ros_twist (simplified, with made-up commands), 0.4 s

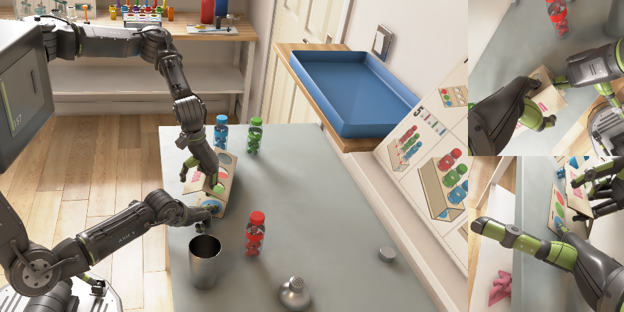R 495 2 736, 29 -8 -95, 34 94 3, 96, tips 123 4 33, 26 151 86, 3 160 93, -10 38 59, -27 36 54. L 466 116 840, -38 3 -93, -92 6 38, 53, tips 15 -19 124, 23 -98 126, 6 -76 125, -10 -40 65, -21 -39 59. Base. Camera 578 -835 1610, -1 82 -57, 99 7 9

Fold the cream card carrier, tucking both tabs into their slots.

right_twist: {linear: {x: -0.001, y: 0.000, z: 0.001}, angular: {x: 0.00, y: 0.00, z: 0.00}}
right_gripper: {position: 0.096}
right_thumb: {thumb_x: 0.000, thumb_y: 0.000, thumb_z: 0.000}
right_index: {index_x: 0.015, index_y: -0.004, index_z: 0.003}
right_middle: {middle_x: 0.015, middle_y: -0.002, middle_z: 0.002}
right_ring: {ring_x: 0.000, ring_y: 0.000, ring_z: 0.000}
right_little: {little_x: 0.000, little_y: 0.000, little_z: 0.000}
left_twist: {linear: {x: 0.007, y: -0.001, z: -0.030}, angular: {x: -0.02, y: -0.35, z: 0.00}}
left_gripper: {position: 0.020}
left_thumb: {thumb_x: 0.004, thumb_y: -0.039, thumb_z: -0.008}
left_index: {index_x: 0.000, index_y: 0.028, index_z: 0.002}
left_middle: {middle_x: -0.002, middle_y: 0.026, middle_z: -0.004}
left_ring: {ring_x: 0.000, ring_y: 0.002, ring_z: -0.012}
left_little: {little_x: 0.001, little_y: 0.001, little_z: -0.007}
cmd_vel: {linear: {x: 0.000, y: 0.000}, angular: {z: 0.000}}
